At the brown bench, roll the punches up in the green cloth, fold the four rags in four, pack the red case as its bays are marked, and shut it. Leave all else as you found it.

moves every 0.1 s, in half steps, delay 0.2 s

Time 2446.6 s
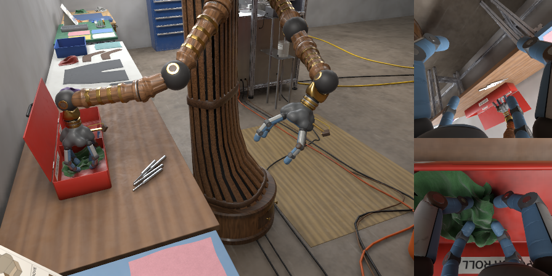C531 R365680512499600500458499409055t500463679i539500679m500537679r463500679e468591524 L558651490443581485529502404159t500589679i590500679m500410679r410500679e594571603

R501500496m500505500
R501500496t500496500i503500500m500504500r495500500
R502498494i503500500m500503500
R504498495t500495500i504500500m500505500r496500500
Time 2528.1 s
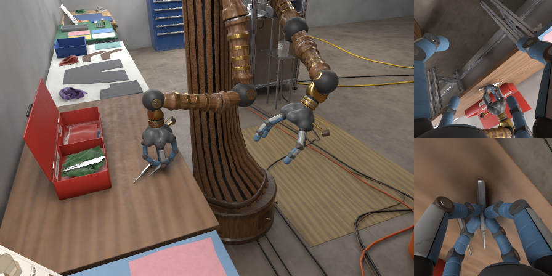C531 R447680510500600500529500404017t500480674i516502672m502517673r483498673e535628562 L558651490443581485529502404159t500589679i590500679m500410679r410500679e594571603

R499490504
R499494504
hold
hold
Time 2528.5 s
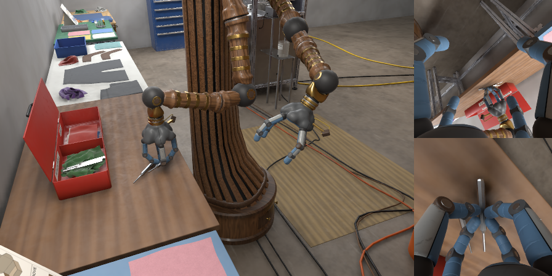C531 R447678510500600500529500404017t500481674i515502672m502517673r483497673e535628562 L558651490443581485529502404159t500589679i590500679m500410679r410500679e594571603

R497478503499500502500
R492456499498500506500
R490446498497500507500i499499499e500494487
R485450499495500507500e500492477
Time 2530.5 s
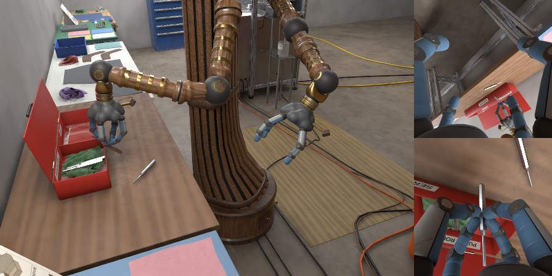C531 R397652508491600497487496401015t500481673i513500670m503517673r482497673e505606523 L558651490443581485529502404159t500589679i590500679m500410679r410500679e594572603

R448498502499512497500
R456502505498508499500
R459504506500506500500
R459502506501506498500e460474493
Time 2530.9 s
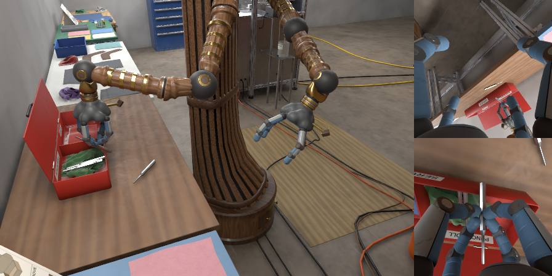C531 R385652508494600498477496403015t500481673i513500670m503516673r483497673e493600519 L558651490443581485529502404159t500589679i590500679m500410679r410500679e594572603

R459504506501506498500e457472495
R459504508501506498500e458476499
R459504506499506497500e457478501
R462506505501506498500
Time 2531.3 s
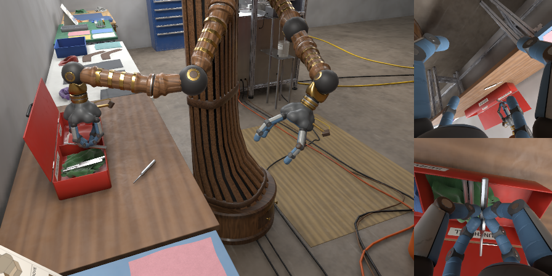C531 R376654509496600499473498404015t500481673i513500670m503516673r483497673e483594518 L558651490443581485529502404159t500589679i590500679m500410679r410500679e594571603

R477516504508504501500
R493526502514500503500
R503534499518500504500t500503499i498500500m499495498r505501498
R503534499518500504500m500496499
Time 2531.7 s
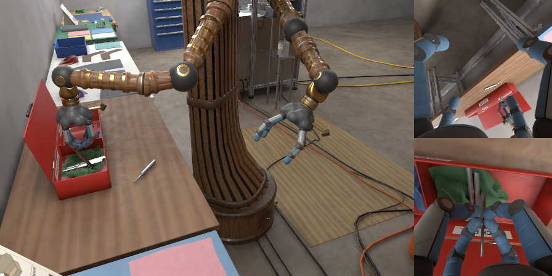C531 R370657509497600503469502405013t500481673i513500670m501514671r485499671e475591519 L558651490443581485529502404159t500589679i590500679m500410679r410500679e594571603

R501534498518500504500t500494505i510500508m500510508r490500508
R500534500518500504500t500494506i510501508m500510508r490501508
R499530502515500506500t500496505i507501506m500507506r493501506
R501526503511500504500t500502502i500500502m500499502r501500502
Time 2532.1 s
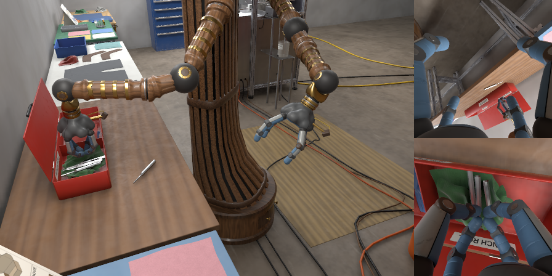C531 R370664509494598517469514406017t500480676i517500675m500517675r483500675e476593520 L558651490443581485529502404159t500589679i590500679m500410679r410500679e594571603

R499518502507500505500t500505501i497500501m500496501r503500501
Rt500506500i496500500m500495500r505500500
R501500503t500506500i495500500m500495500r505500500
R501498503500500500500t500506500i495500500m500494500r506500500
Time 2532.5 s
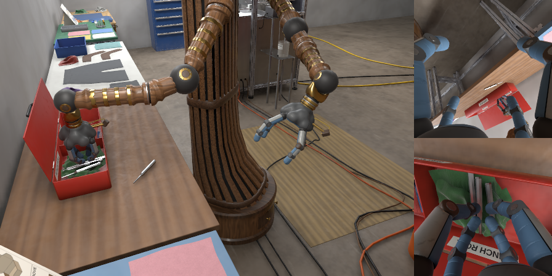C531 R370670509491597524468520407018t500481679i519500679m500519679r481500679e476594522 L558651490443581485529502404159t500589679i590500679m500410679r410500679e594571603

Rt500506500i495500500m500495500r505500500
Rt500506500i494500500m500494500r506500500
Rt500506499i494500499m500494499r506500499
Rt500497499i500500499m500501499r500500499
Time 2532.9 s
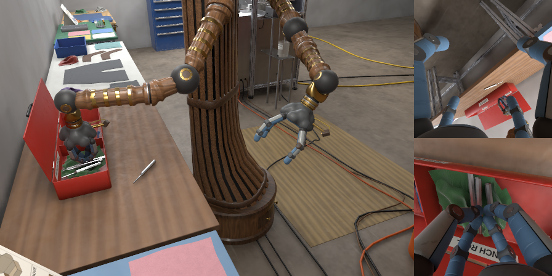C531 R370669509491596525468520407005t500488680i514500679m500513680r486500680e476595522 L558651490443581485529502404159t500589679i590500679m500410679r410500679e594571603

R497498501502500501500
R498498499501500503500t500497499
R498498499501500503500t500495500i504500500m500505500r496500500
R498498499t500496500i504500500r496500500
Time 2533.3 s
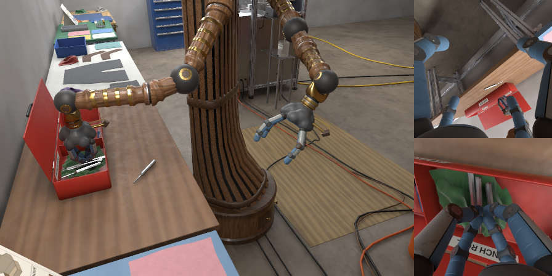C531 R370669509490596525468521408007t500487679i514500679m500513679r487500679e476594522 L558651490443581485529502404159t500589679i590500679m500410679r410500679e594571603

R496496499501500503500t500493500i507500500m500508500r492500500
R496496499501500503500t500497500i504500500m500504500r496500500
R498498499501500503500t500493500i508500500m500508500r492500500
R498498499503500503500t500497500i504500500m500504500r496500500
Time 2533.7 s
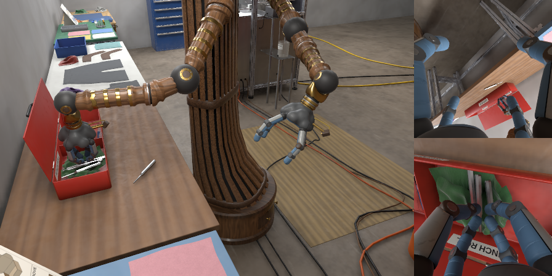C531 R369669508488596526468521408019t500480679i519500679m500519679r481500679e476594522 L558651490443581485529502404159t500589679i590500679m500410679r410500679e594571603

R496498499t500492500i508500500m500508500r492500500
R496498499502498501500t500497500i504500500m500503500r496500500
R497496501502498501500t500493500i508500500m500508500r492500500
R498496499501500503500t500497500i504500500m500504500r496500500
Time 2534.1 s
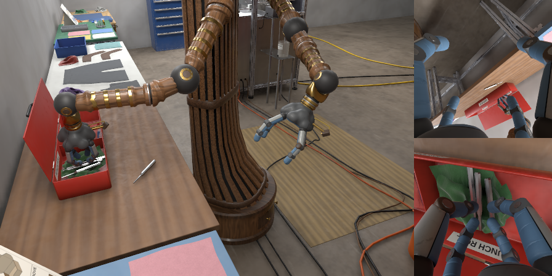C531 R368669507487595528468523408032t500474679i526500678m500526679r474500679e476594521 L558651490443581485529502404159t500589679i590500679m500410679r410500679e594571603

R498498499501500503500t500492500i508500500m500508500r492500500
R498498499501500503500t500496500i504500500m500504500r496500500
R496498499501500503500t500492500i508500500m500508500r492500500
R496502499t500493500i508500500m500508500r492500500
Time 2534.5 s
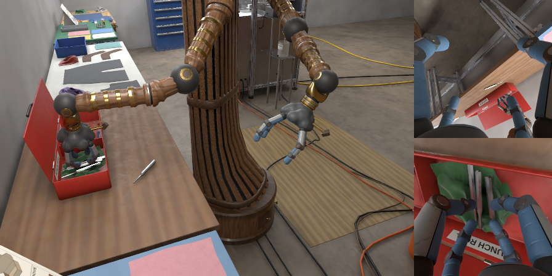C531 R368669506485595529468523408043t500469679i531500678m500531679r469500679e476594521 L558651490443581485529502404159t500589679i590500679m500410679r410500679e594571603

R497510501502500501500t500494500
R499516504
R500518504
R501516503
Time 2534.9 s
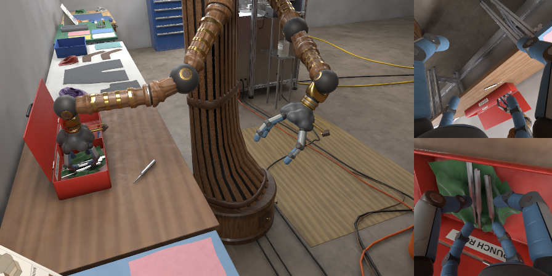C531 R367670506484594531468524409061t500459679i541500678m500540679r460500679e476594521 L558651490443581485529502404159t500589679i590500679m500410679r410500679e594571603

R501516503
R501518503
R499518502
R498514506
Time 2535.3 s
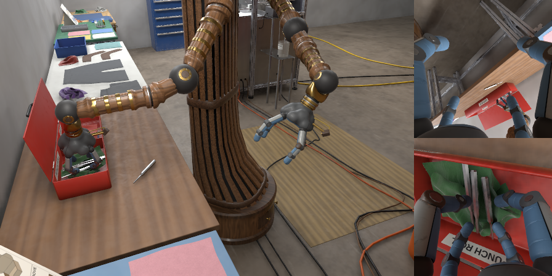C531 R368674506484594531468524409063t500459679i541500678m500541679r459500679e475595522 L558651490443581485529502404159t500589679i590500679m500410679r410500679e594571603

R498506510
R498500512
R496498511i500500501
R495500513
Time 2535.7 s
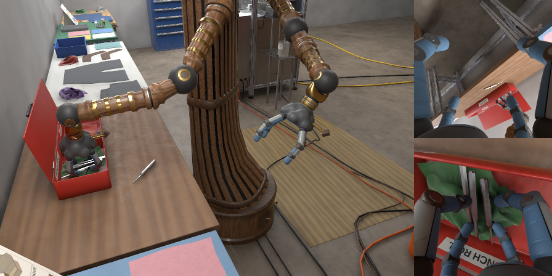C531 R367677507484594531468524409063t500459679i541500678m500541679r459500679e474595523 L558651490443581485529502404159t500589679i590500679m500410679r410500679e594571603

R495500513
R498498510
R500498506
hold
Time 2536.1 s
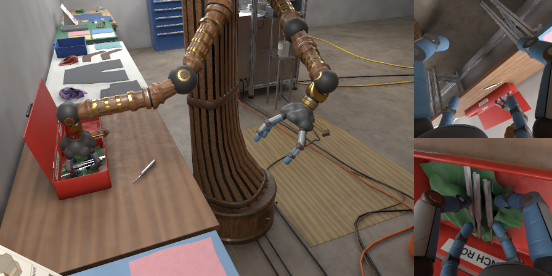C531 R366677509484594531468524409063t500459679i541500679m500541679r459500679e474596524 L558651490443581485529502404159t500589679i590500679m500410679r410500679e594571603

Ri500499499
hold
R498498506m499500501
R497498507
R496500511
R498500512i500500501m499499500
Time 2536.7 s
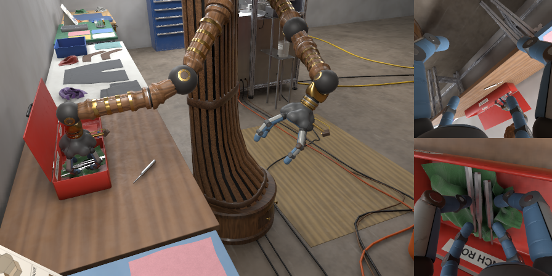C531 R366677509484594531468524409063t500459679i541500678m500542679r459500679e474596524 L558651490443581485529502404159t500589679i590500679m500410679r410500679e594571603

R497498514
R496498511
R496496509
R500490504m500499499
